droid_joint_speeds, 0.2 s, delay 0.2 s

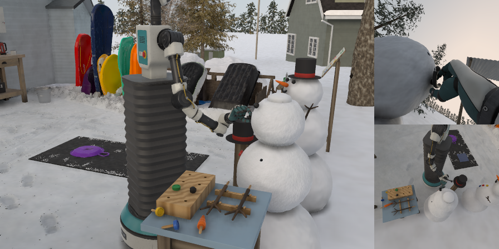R joints -7 21 61 -94 -97 121, 271 -549 963, -6 -98 -16, 5 -17 98, 14, tips 15 26 124, 15 66 125, 6 44 64, -10 42 56, -22 41 52. Torso joints 460. Base. Camera -891 -1947 1451, 47 84 -28, 87 -49 0

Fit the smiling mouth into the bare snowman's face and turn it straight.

[-0.09, -0.11, 0.20, -0.10, -0.07, -0.12, 0.78, 0.000, 0.000, 0.000, 0.000, 0.000, 0.000, 0.000, 0.001, 0.010, 0.000, 0.000, -0.005, -0.005, 0.005, -0.001, 0.000, 0.000, 0.000, 0.00]
